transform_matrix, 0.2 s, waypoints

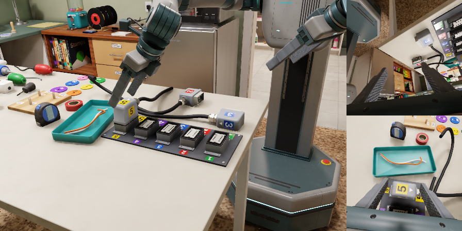R 810 -333 110, 5 -56 -82, -100 -8 0, 84. L 585 58 200, -29 -65 -70, 92 -40 -1, 90. Camera 1422 221 436, -76 -48 -44, -51 86 -4
right matrix: 0.066 -0.997 0.049 0.810 -0.821 -0.083 -0.565 -0.333 0.567 -0.003 -0.824 0.110; gripper: 0.084
left matrix: 0.279 0.916 -0.288 0.585 0.647 -0.400 -0.649 0.058 -0.710 -0.005 -0.704 0.200; gripper: 0.090

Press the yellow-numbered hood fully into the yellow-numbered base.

right matrix: 0.067 -0.997 0.049 0.807 -0.821 -0.083 -0.565 -0.321 0.567 -0.002 -0.824 0.087
left matrix: 0.278 0.916 -0.288 0.585 0.647 -0.400 -0.649 0.058 -0.710 -0.006 -0.705 0.199
